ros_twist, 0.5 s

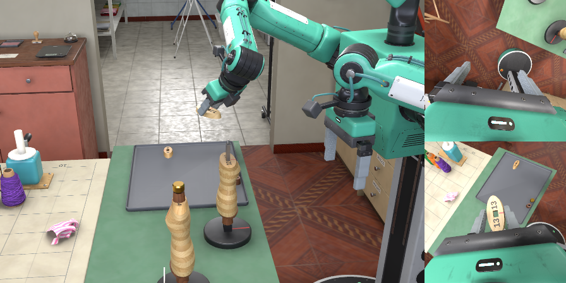R 583 -63 1182, 32 -57 -76, -87 -49 0, 41. L 431 418 1227, 0 0 -100, 0 -100 0, 110. Base. Camera 906 1199 1714, -23 -87 -44, -97 26 -1

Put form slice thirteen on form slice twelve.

right_twist: {linear: {x: -0.041, y: 0.148, z: -0.028}, angular: {x: 0.00, y: 0.01, z: -0.94}}
right_gripper: {position: 0.024}
left_twist: {linear: {x: 0.000, y: 0.000, z: 0.000}, angular: {x: 0.00, y: 0.00, z: 0.00}}
left_gripper: {position: 0.110}
cmd_vel: {linear: {x: 0.000, y: 0.000}, angular: {z: 0.000}}
